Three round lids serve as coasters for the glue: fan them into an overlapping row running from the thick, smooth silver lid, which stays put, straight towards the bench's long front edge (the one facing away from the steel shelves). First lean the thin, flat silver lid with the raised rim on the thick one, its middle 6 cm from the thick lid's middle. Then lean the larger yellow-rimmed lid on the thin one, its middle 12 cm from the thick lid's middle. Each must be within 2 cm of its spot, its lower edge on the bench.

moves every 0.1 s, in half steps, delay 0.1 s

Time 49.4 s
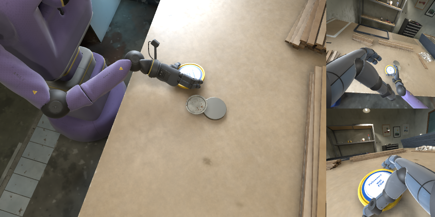C568 R522688354576558530553473420083t519477597i526602601m507602601e412671319 L485598420486563424403476498083t517511604i526408607m507408607e472618507

R484500459500490500500
R484500459500490500500
R484502459498490501500t496504503i500493503m501495503
R484502459498490499500
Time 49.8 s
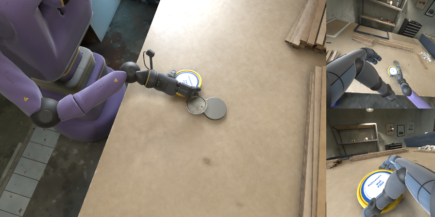C568 R519688346573558536558473423083t519473595i526599601m507599601e407670311 L485598420486563424403476498083t517511604i526408607m507408607e472618507

R484502459500490500500e479482464
R484504459503490503500t493505502m501496501e483476463
R486506460506490507500m501495502
R488510466507492508500t495509504i500491503m500494502
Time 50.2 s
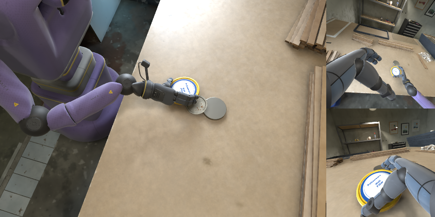C568 R516688339570558542564476427083t523477597i526598603m507598603e403665304 L485598420486563424403476498083t517511604i526408607m507408607e472618507

R490510472506494507500
R493510483504496505500i500494502
R495508491504498505500t492507503i500494502m500498501
Rt491507503i500494502m500498501
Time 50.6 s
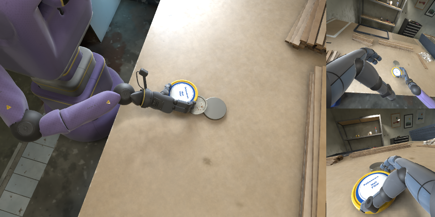C568 R515690335565559548568483428083t526481600i526593605m507594605e402663301 L485598420486563424403476498083t517511604i526408607m507408607e472618507

Rt491507503i500493502m500497501
Rt491507503m500496501
hold
hold
R501500496501500504500
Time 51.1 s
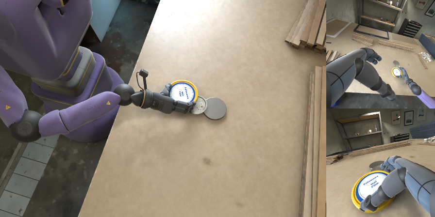C568 R514690335565559549568485428083t527482601i526594605m507594605e402662301 L485598420486563424403476498083t517511604i526408607m507408607e472618507

R500498494504500507500
R500494494507500508500
R501492496506500507500
R501486498503500503500t497506502
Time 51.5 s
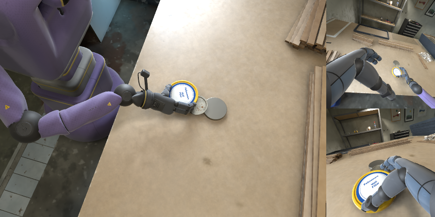C568 R515689334562560551568492427083t522482601i526594605m507594605e403659300 L485598420486563424403476498083t517511604i526408607m507408607e472618507

R500480500501502502500t500506502
R499482504498508501500
R500486508496514501500t501506501m499495501
R499490513494522502500m499495501
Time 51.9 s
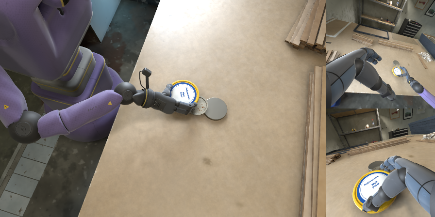C568 R515687334563561549565493425083t522483601i526594605m507594605e404659300 L485598420486563424403476498083t517511604i526408607m507408607e472618507

R500488515494530500500t500505501m498495501
R501490516492534500500m498495502e530518539
R503490516490536501500m498495502e536512544
R503490518490536501500m498495502e540512551
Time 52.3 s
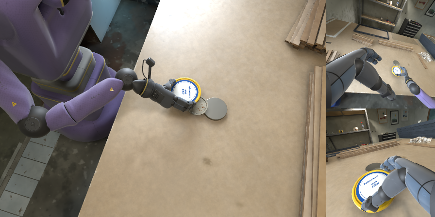C568 R516685336571564530547489413083t524483601i526595605m507595605e409663308 L485598420486563424403476498083t517511604i526408607m507408607e472618508

R503492518490536501500m498494502e541512555
R503494518490536501500t499505502m498494502e542508559
R505494517490538501500m497495501
R504494515490538501500m497495501
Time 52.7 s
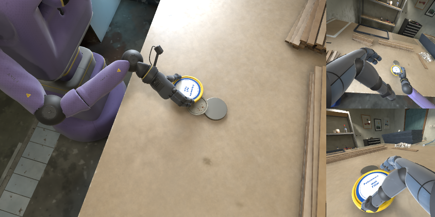C568 R517684339575566506523483404083t524482601i526594605m507594605e418665320 L485598420486563424403476498083t517511604i526408607m507408607e472618507

R503496516490536503500m497495501
R502498514492530502500m497495501
R504498513494526500500t499505501m497495501
R503498510494520500500m497495501
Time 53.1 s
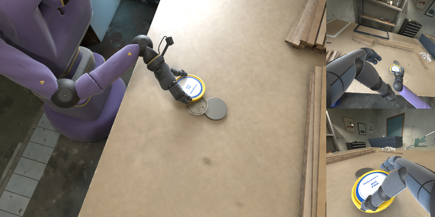C568 R518684342572567483499477403083t525483601i526594605m507594605e425665333 L485598420486563424403476498083t517511604i526408607m507408607e472618508

R500498508496514501500m497495501
Rm497495501
R498496501500502500500m497495501
Rm497495501
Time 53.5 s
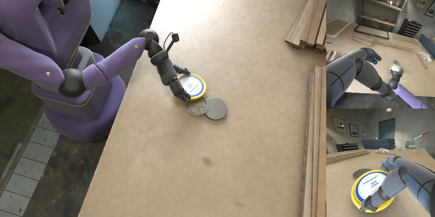C568 R519685343570567475490474404083t526483601i526594605m507594605e427664337 L485598420486563424403476498083t517511604i526408607m507408607e472618508

Rm497495501
R498498499m497495501
R494498493502500499500m497495501
R488500487506498498500m497495501
R481502478510496497500m497495501
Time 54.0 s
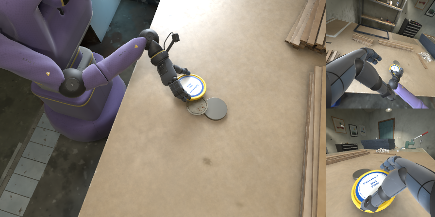C568 R518685342570567476490475404083t526483601i526594605m507594605e426665335 L485598420486563424403476498083t517511604i526408607m507408607e472618508

R478504473512494497500m497495501e480508458
R477504471513494494500m497495501
R477506469515494494500m497495501
R477508471515496496500m497495501
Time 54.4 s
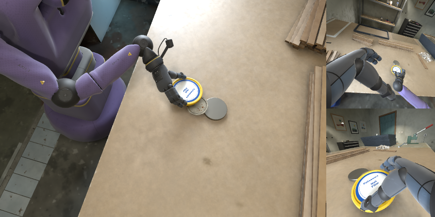C568 R514686337573566485494484401083t526483601i526594605m507594605e420667326 L485598420486563424403476498083t517511604i526408607m507408607e472618508

R480510475512496497500m497495501
R484510482m497495501
R488510489502498499500m497495501
R493508496m497495501
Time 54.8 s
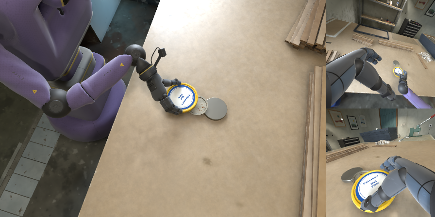C568 R511688333575565491496491401083t526483601i526594605m507594605e415669321 L485598420486563424403476498083t517511604i526408607m507408607e472618508

R496506499m497495501
R498502501m497495501
Rm497495501
Rm497495501
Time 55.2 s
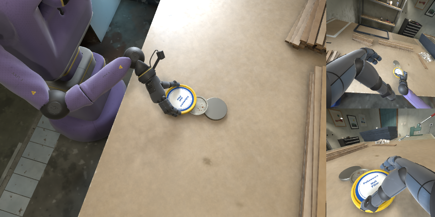C568 R510690332575565491496491400083t526483601i526594605m507594605e414670321 L485598420486563424403476498083t517511604i526408607m507408607e472618507

Rm497495501
Rm497495501
Rm497495501
R498496501m497495501
Rm497495501
R498496501m496495501
Rm496495501
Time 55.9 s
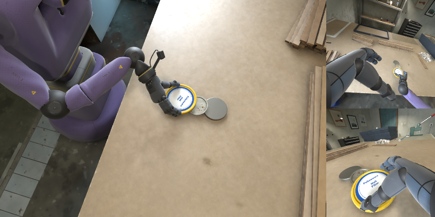C568 R510690332575565491496491400083t526483601i526594605m507594605e415670321 L485598420486563424403476498083t517511604i526408607m507408607e472618508

Rm496495501
Rm496495501
R498496501502500499500t498503501i500496501m498498501
R498496499504500499500t500499500i500500501m500500501
R498496499506500498500t499498499i500502499m500502499
R498494499508500500500t501496497i500504497m500504497
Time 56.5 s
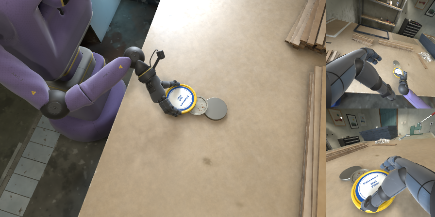C568 R510690332576565493496494400083t525481600i526595605m507595605e414670321 L485598420486563424403476498083t517511604i526408607m507408607e472618508

R498492499508500500500t500492494i500512491m500513490
R498488499506500500500t494489492i500517488m500515489
R498480499504500499500t493491493i500514490m500514490
R498468499m500508494e508486493
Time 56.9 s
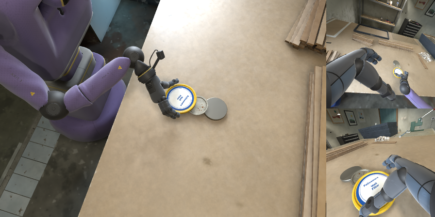C568 R510687332576565496496498400083t521471593i526610595m507610595e414670320 L485598420486563424403476498083t517511604i526408607m507408607e472618508

R490452493t496498497e506482484
R480436481i500501499e500480473
R462432463e486482458
R445440445e465484444
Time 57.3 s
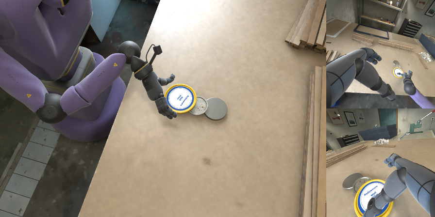C568 R506676328576565496496499400083t518469590i526613592m507613592e413666314 L486598420486563424403476498083t517511604i526408607m507408607e472618507

R436450435e453484439
R438460437e450484442
R450470450
R462478463501502502500
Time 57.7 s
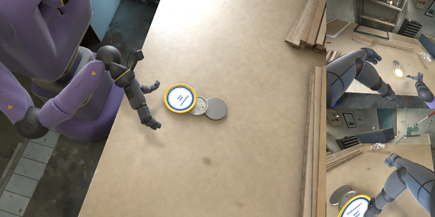C568 R493667316576565496496498400083t518469590i526613592m507613592e402663302 L485598420486563424403476498083t517511604i526408607m507408607e472618508

R475486478
R489492491500500500500
hold
hold
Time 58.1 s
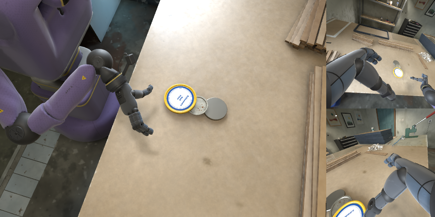C568 R490665313576565496496499400083t518469590i526613592m507613592e399662299 L485598420486563424403476498083t517511604i526408607m507408607e472618508

hold
hold
hold
hold
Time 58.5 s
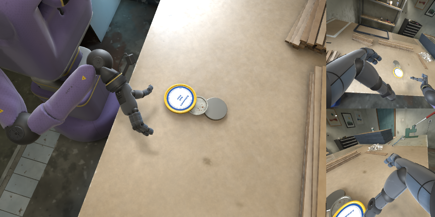C568 R490665313576565496496499400083t518469590i526613592m507613592e399662299 L485598420486563424403476498083t517511604i526408607m507408607e472618507

hold
hold
hold
hold
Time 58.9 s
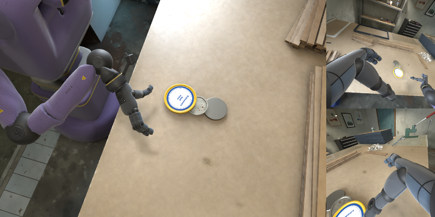C568 R490665313576565496496499400083t518469590i526613592m507613592e399662299 L485598420486563424403476498083t517511604i526408607m507408607e472618507

done
